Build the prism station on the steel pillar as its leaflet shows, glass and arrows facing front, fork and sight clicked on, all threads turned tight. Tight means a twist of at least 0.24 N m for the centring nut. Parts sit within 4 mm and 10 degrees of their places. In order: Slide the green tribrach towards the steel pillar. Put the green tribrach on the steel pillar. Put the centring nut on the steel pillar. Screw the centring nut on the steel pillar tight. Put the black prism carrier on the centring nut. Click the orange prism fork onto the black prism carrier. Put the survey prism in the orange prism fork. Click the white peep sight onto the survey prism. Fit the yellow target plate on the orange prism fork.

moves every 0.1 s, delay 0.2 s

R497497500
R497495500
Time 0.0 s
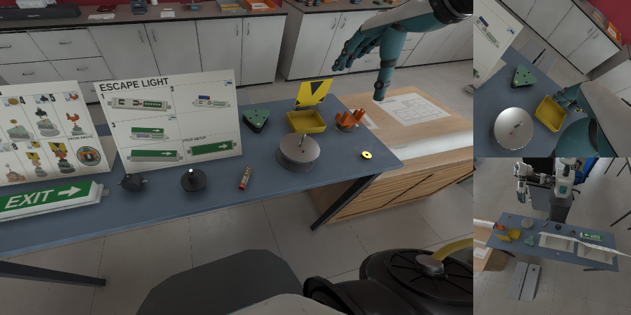C551 R562544338499600500471500596096t515488623i521606624m504606625r487607622l472604602e621540271

R498489500e501483491
R498480500e502466485
R497472500e500448478
R496468500e497434471
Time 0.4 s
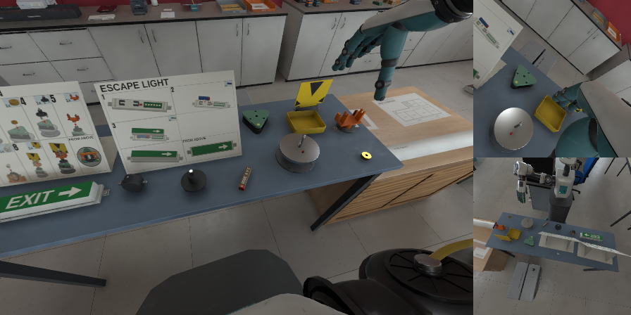C551 R562544339499600500471500596096t515488623i521606624m504606625r487607622l472604602e621538269

R497466501e493433472
R497470501e495454486
R497475502e500473498
R497477503e501479501
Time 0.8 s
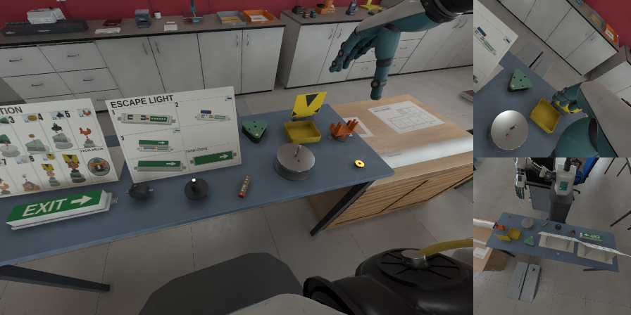C550 R561543342500600500471500596096t515488623i521606624m504606625r487607622l472604602e619523261

R498476503e500476500
R497476501e500476499
R496477501e501480502
R497479501e504489507
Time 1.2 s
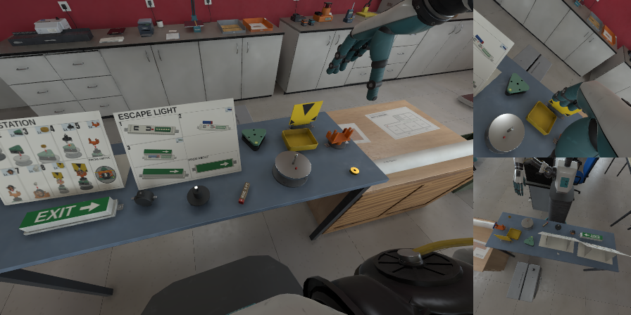C549 R561544344499600500471500596096t515488623i521606624m504606625r487607622l472604602e617519260

R497484501e508504515
Re507509512
hold
hold
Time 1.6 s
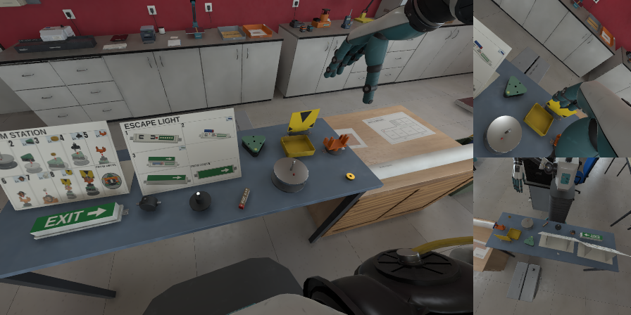C548 R560546345499600500471500596096t515488623i521606624m504606625r487607622l472604602e618521262

hold
hold
hold
R498497502
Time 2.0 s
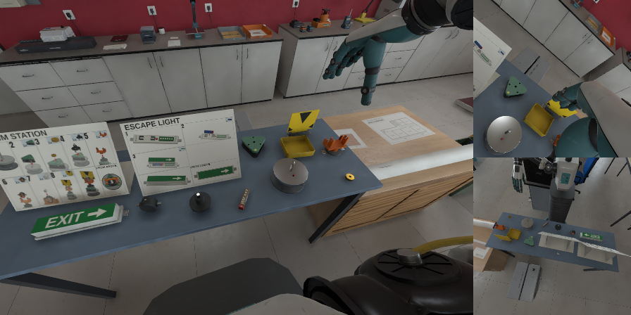C548 R560546345499600500471500596096t515488623i521606624m504606625r487607622l472604602e618522263

R498498505
R499501510501499501500
R499504517501498502500
R501509525502498504500
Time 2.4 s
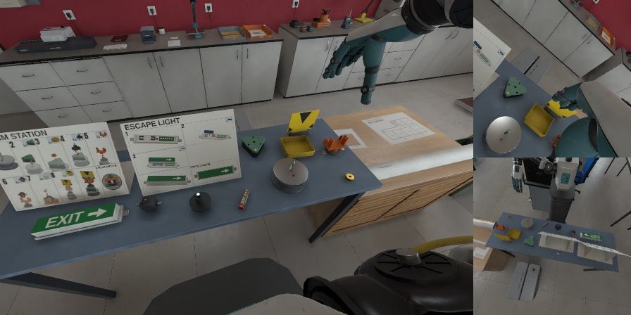C548 R560546346499600500471499596096t515488623i521606624m504606625r487607622l472604602e618521263

R503514531503498504500
R504520536503498505500
R507527540502499505500
R509535541502500505500e498546525
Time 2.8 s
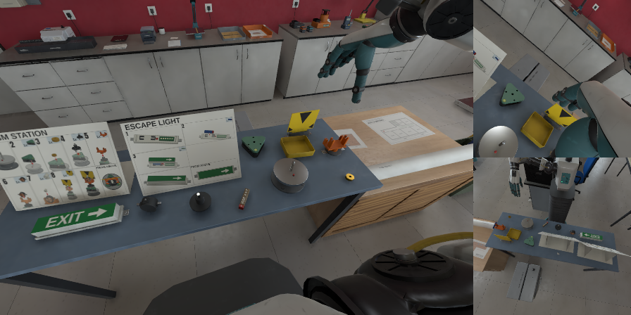C548 R562551356494600503468495595096t515488623i521606624m504606625r487607622l472604602e619530270

R510543540502501505500e497560527
R512551539502502504500e494561522
R514559535501502503500e491555516
R515564529500503502500
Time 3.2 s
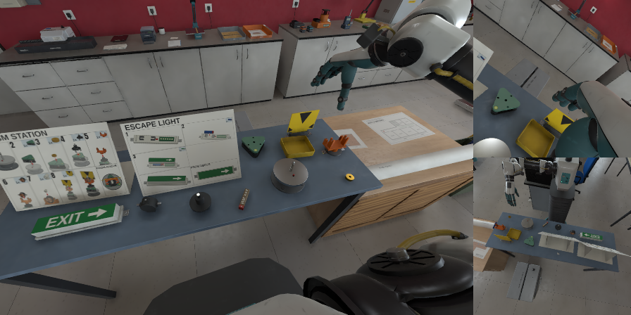C548 R566567371486599505469491595096t515488623i521606624m504606625r487607622l472604602e619547279

R515566522499504501500
R514565515498504499500
R512563508498503499500
R510556503498503499500
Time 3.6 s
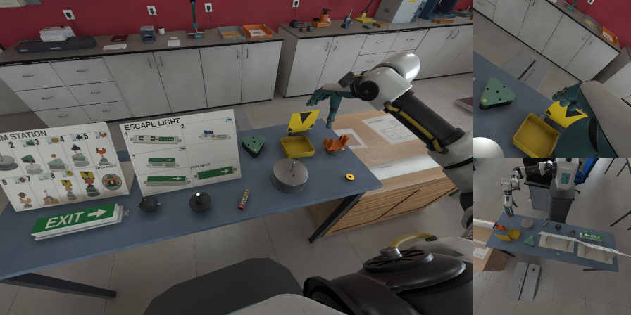C548 R572593382483599505473491596096t515488623i521606624m504606625r487607622l472604602e615568284

R508546500498503499500
R505534499498502499500
R503521498
R501508498499501499500
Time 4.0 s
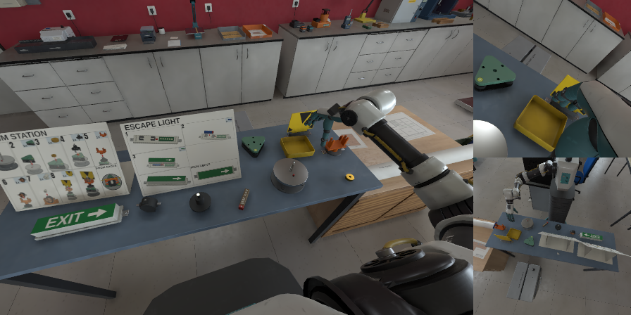C548 R577615384484599502477495597096t515488623i521606624m504606625r487607622l472604602e611582282

hold
hold
hold
hold
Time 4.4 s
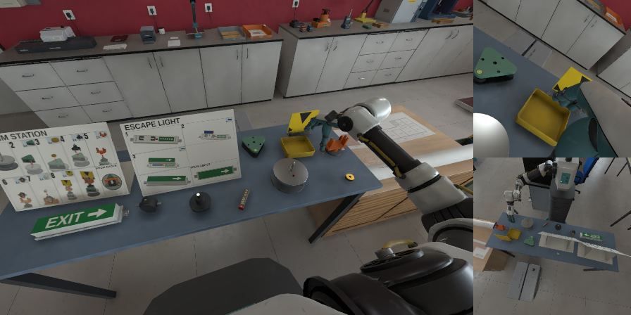C548 R577619383485599501478496597096t515488623i521606624m504606625r487607622l472604602e609586282

hold
hold
R498497499
hold
R498497499
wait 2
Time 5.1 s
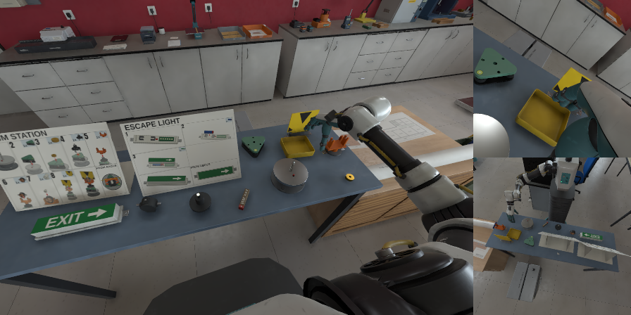C548 R577619383485599501478496597096t515488623i521606624m504606625r487607622l472604602e609586282

hold
Rt500499499i500502499
Rt500492497i500509496m500505498r500502499
Rt498485492i500517490m500513493r500510495l499505497
Rt499481487i500522484m500520486r500516490l499511492
Rt500484487i500516487m500514488r500517488l498517485
Rt501491492i500510490m500510491r500510492l499513488
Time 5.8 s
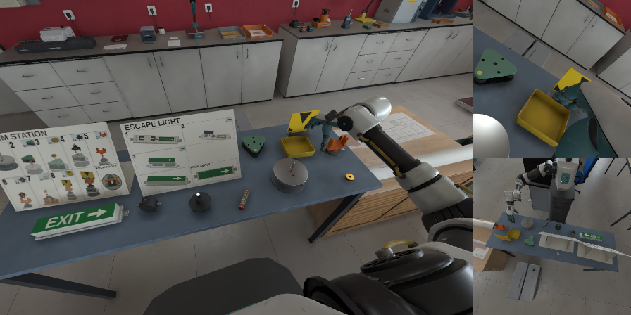C548 R577619383485599501478496597096t515480620i521612621m504612623r487610620l472606601e609586282

Ri500504495m500506495r500507493
Rt501498497r500505495l499504495
Rt500500499i500498502m500499501r500502499l500501498
R501500499500497499500t500507506i500489509m500489509r500493506l502495505
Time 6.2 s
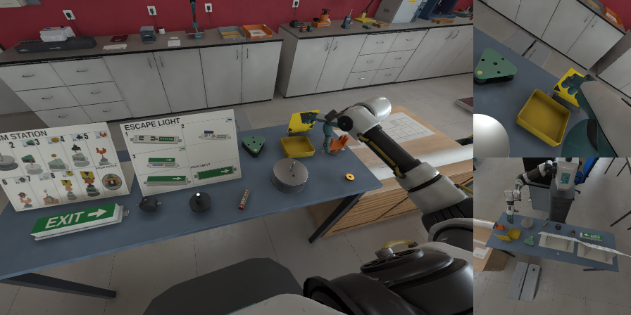C548 R577619383485599501478496597096t515465608i521630607m504629609r487627608l470622587e609586282

R504503497498493499500t500509508i500497503m500498502r500495504l501498502
R506509495497488498500t500509506i500496502m500499500r500495504l500499501
R507516494497484498500t500499500i500496503m500495503r500495504l500499501
R506518494498481497500t500499500i500496504m500495504
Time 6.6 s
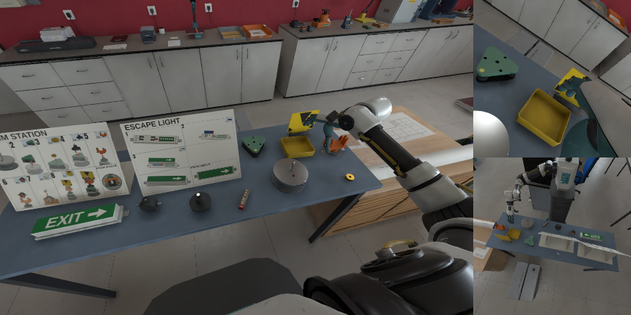C548 R578619383486599499473497596096t515470612i521623613m504624614r487624610l472617592e609586282

R505515494499480497500t500500501i500497503m500496504
R502510494499482497500t500503502m500498502
R500504496500486498500t500504502i500497501m500499500
R499501497500491499500t500512505i500491503m500495501
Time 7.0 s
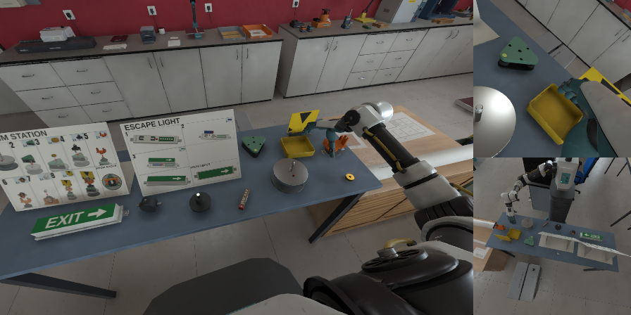C548 R581626380491599493451501587096t515472614i521620616m504621616r487620614l472615594e607588284

Rt500501500i500499500m500500501
Rt500504502i500499501m500499501
Rt500495498i500505499m500502500
hold
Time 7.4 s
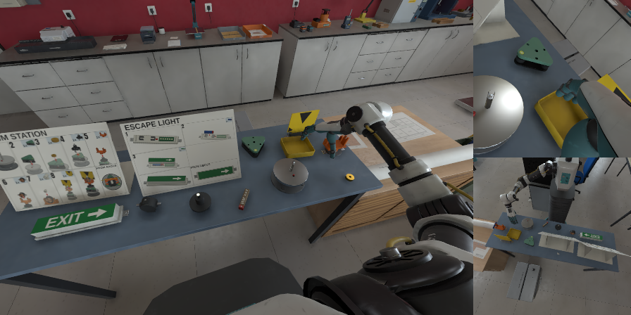C548 R581628379493599492439502579096t515480618i521614618m504617618r487619614l472615594e605589286

Ri500502499
B499498503
B498494508
B497491513
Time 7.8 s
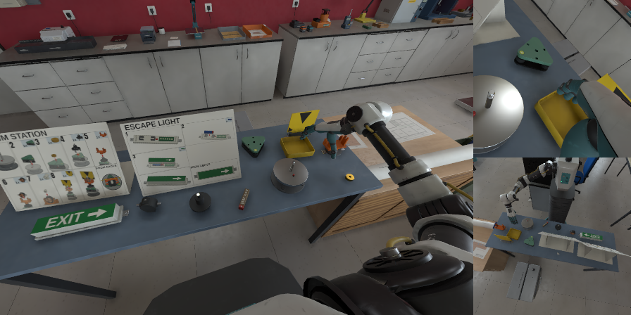C548 R581628379493599492439502579096t515475616i521618617m504619618r487619614l472615594e605589286

B496487517
B494483522
B493480527
B493477531
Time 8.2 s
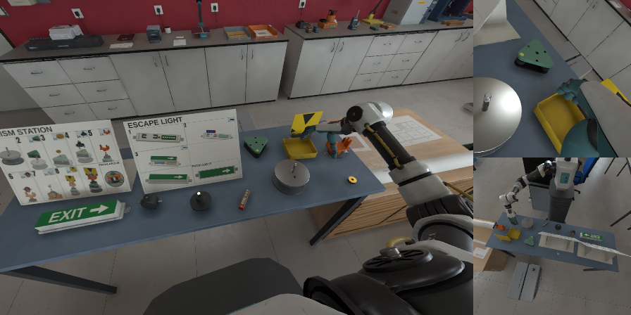C548 R582628379494599492439503579096t515475616i521618616m504619618r487619614l472615594e606589286

B492474535
R499498500 B491471539
B490468543
B490466546
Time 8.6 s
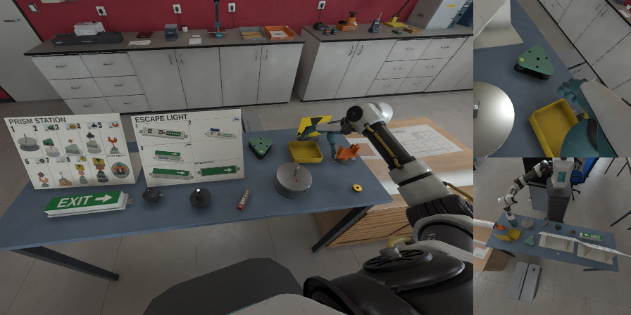C548 R582628379493599492439502579096t515475616i521618616m504619618r487619614l472615594e606589286

B489464549
B488462550
B488460553
B488460555
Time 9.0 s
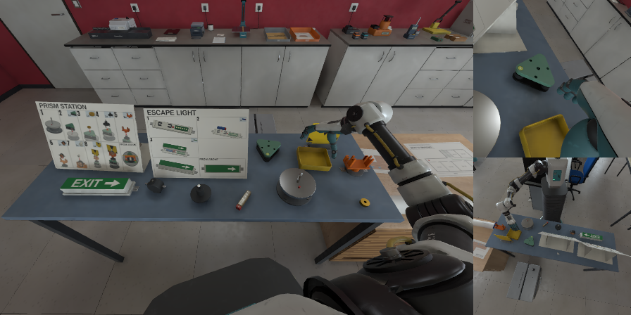C548 R582628379493599492439503579096t515475616i521618616m504619618r487619614l472615594e605589286

B488459555
B488458556
B488459555
R499499500 B487459555
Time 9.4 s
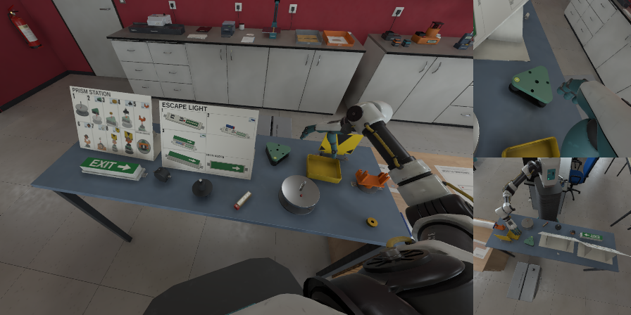C548 R582628379493599492439503579096t515475616i521618616m504619618r487619614l472615594e606589286

B488459555
B488460553
B488462551
B489463550
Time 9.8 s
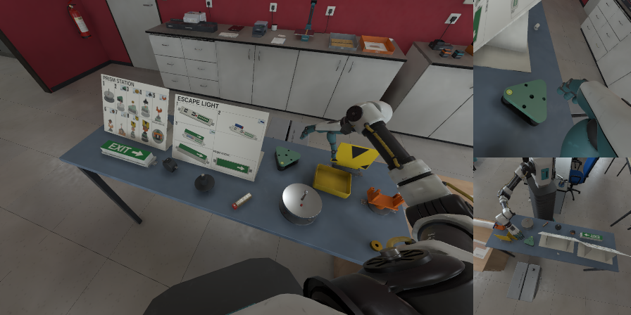C548 R581628379493599492439502579096t515475616i521618616m504619618r487619614l472615594e605589286

B490465548
B490468543
B490470541
B491472537
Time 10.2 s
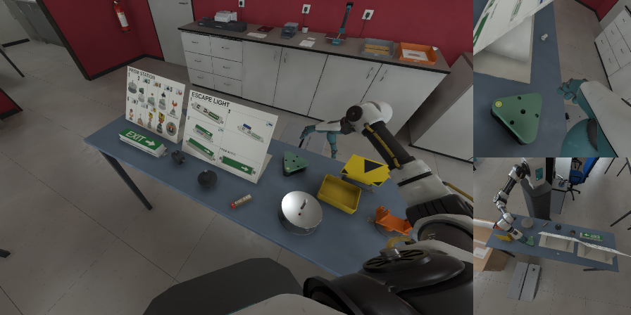C548 R581628379493599492439502579096t515475616i521618616m504619618r487619614l472615594e605589286

B492475533
B493479529
B494482525
B496485520
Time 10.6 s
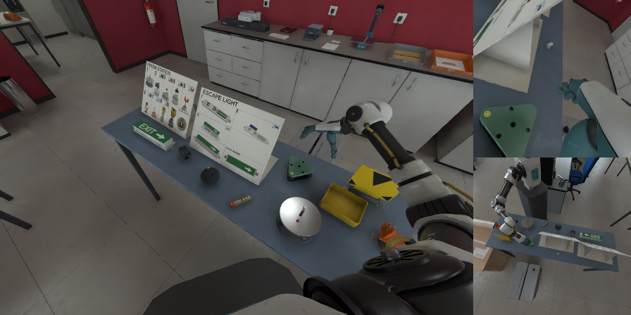C548 R581628379493599492439503579096t515475616i521618616m504619618r487619614l472615594e605589286

B497489514
B498493509
B499497505
hold
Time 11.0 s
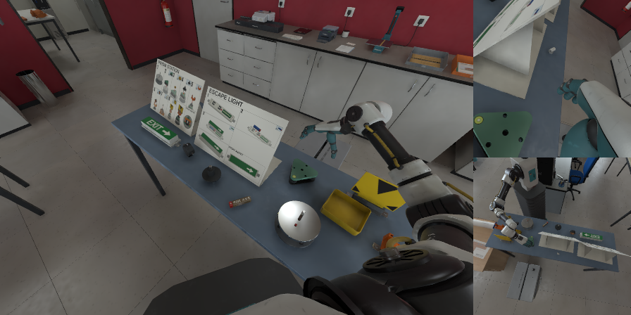C548 R581628379493599492439503579096t515475616i521618616m504619618r487619614l472615594e605589286

hold
hold
hold
R498503497501495500500
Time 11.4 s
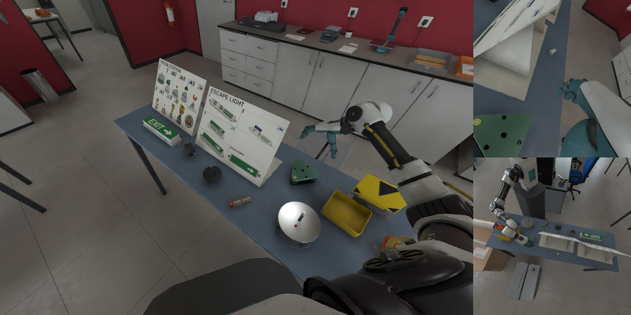C548 R581628379494599492439503579096t515475616i521618616m504619618r487619614l472615594e605589286

R496507493502490499500
R494512490503485499500
R493513489503482499500
R492515488503481499500
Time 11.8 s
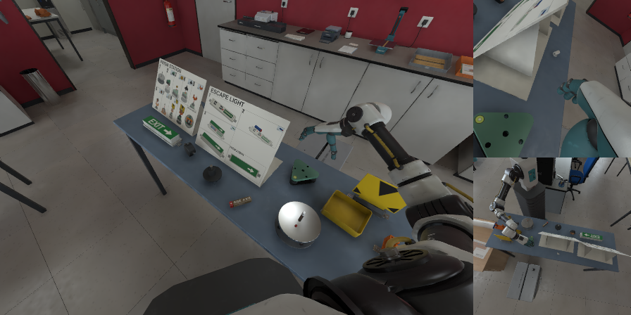C548 R581630378494600493434502575096t515475616i521618616m504619618r487619614l472615594e605590286

R492515488503480499500
R493515488503481499500
R493514489503481499500
R494512490503484499500
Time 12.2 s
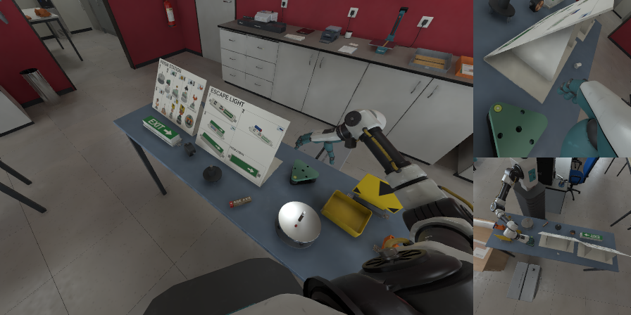C548 R579636374498600496417500556096t515475616i521618616m504619618r487619614l472615594e604592285

R495509492502487499500
R498504495
hold
R499499499
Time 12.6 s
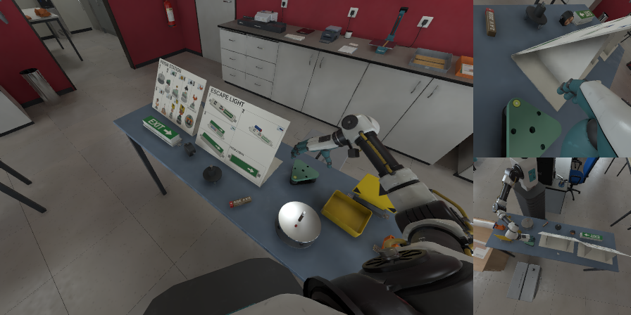C548 R577641371499600500407499536096t515475616i521618616m504619618r487619614l472615594e602595285

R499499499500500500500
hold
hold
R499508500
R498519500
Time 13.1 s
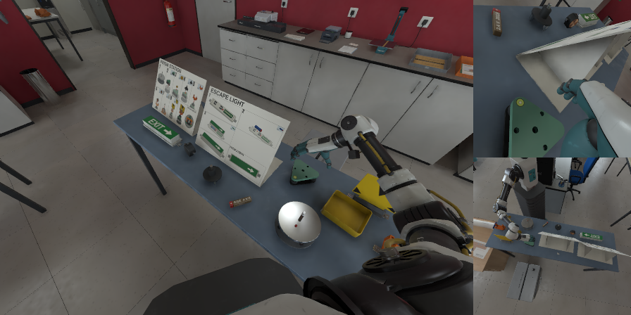C548 R576642370499600500406500534096t515475616i521618616m504619618r487619614l472615594e602595286

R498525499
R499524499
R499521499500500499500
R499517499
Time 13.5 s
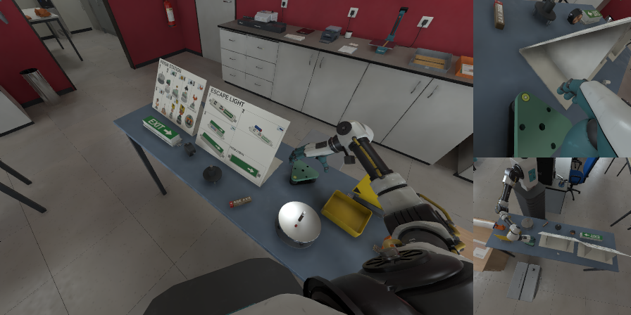C548 R576650371499600500406500534096t515475616i521618616m504619618r487619614l472615594e599599286

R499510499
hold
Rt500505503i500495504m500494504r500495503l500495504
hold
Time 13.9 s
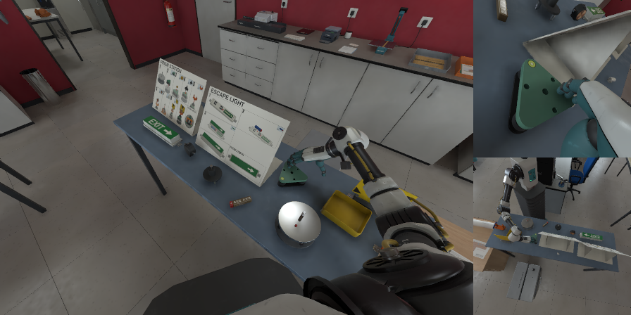C548 R576655371499600501406499534096t515475616i521619616m504622616r487619614l472615594e596602287

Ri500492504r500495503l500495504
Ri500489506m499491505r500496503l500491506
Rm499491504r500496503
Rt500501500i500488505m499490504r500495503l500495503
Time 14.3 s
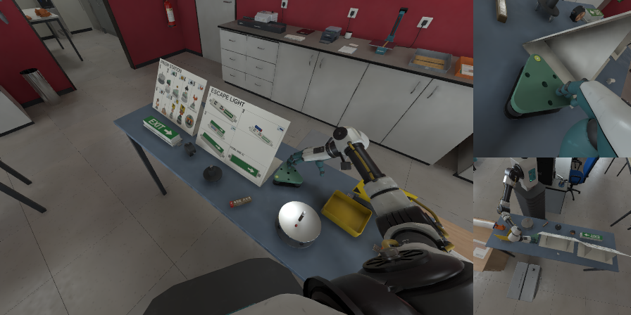C548 R576655371498600501406498534096t515480619i521616619m505622617r488614617l472608600e596602286

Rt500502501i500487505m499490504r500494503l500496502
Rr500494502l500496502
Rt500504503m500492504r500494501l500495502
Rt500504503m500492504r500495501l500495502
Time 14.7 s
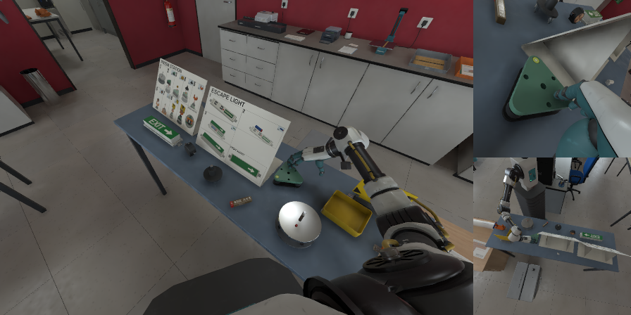C548 R576655372497600501406497534096t515482619i521610622m504618620r488609621l473598605e597602287

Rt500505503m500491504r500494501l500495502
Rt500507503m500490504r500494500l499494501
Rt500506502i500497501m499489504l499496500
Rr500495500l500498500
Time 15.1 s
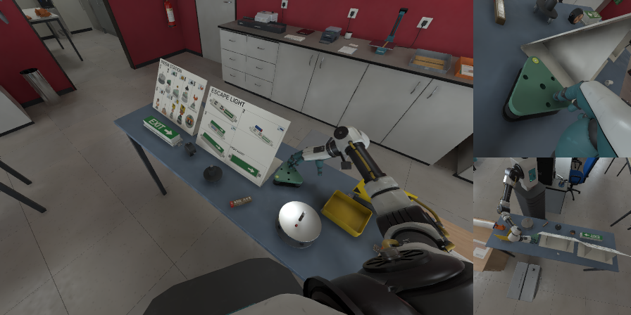C548 R576654372496600502406496534096t515487623i521608623m505618621r488603622l473590609e597602287

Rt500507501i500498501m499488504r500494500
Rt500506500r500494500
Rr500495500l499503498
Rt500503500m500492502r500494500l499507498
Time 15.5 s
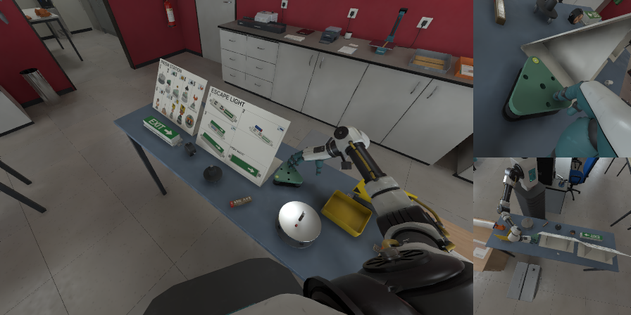C548 R576654372496600502406496534096t515495625i521609623m504618621r488595621l474583611e597602287

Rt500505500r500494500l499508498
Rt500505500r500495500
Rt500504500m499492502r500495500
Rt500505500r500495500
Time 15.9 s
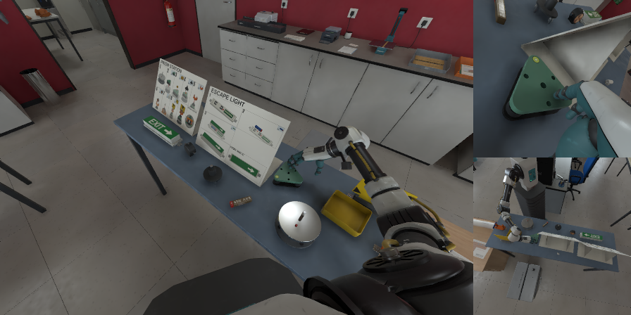C548 R576655372497600502406496534096t515501625i521610622m505620621r488588621l473588610e597602287

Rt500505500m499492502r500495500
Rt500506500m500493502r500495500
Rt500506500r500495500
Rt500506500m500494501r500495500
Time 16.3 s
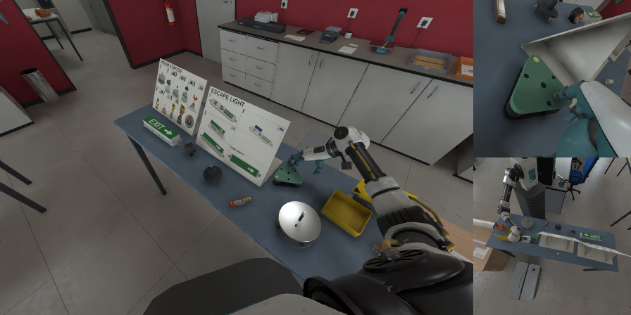C548 R576655372497600501406497534094t515506624i521611622m504619620r488582621l473591609e597602287

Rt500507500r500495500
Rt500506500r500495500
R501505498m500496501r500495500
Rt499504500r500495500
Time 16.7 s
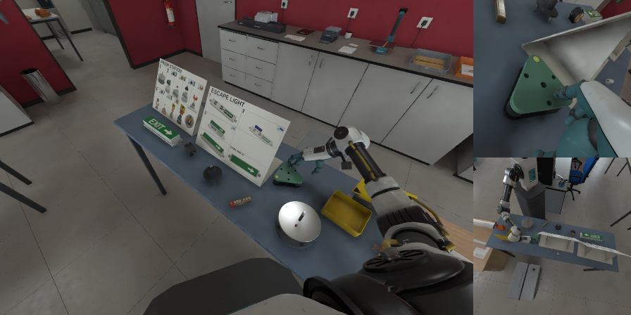C548 R576655371497600501406497534086t515514624i521611622m504619619r488575621l473591609e597602287

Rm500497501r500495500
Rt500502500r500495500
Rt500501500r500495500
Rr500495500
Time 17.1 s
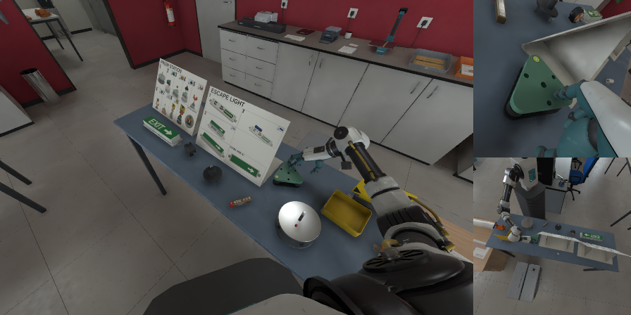C548 R576655371497600501406497534081t515519625i521611622m504619619r488569621l473591609e596602287

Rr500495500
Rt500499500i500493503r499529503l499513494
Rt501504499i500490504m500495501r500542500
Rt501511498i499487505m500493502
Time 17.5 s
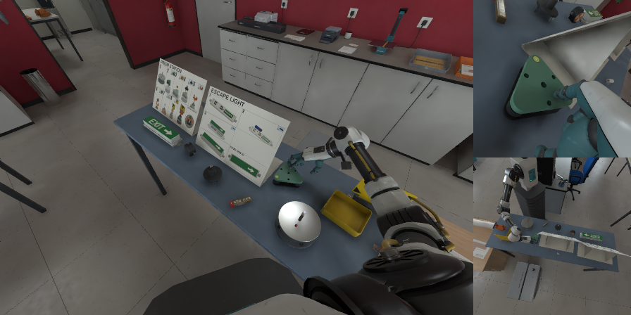C548 R576655371497600501406497534081t515519624i521611622m504619619r488564622l473591609e596602287

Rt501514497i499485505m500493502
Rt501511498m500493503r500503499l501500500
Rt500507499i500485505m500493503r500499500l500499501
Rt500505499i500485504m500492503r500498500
